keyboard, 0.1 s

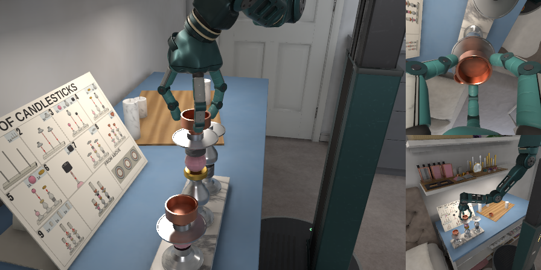R -12 256 590, 1 100 0, 93 -1 -36, 58, tips 0 -36 152, 33 19 152, -32 18 152. Base. Camera 1285, 0 45 89, 100 -1 0

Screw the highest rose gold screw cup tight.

> q12
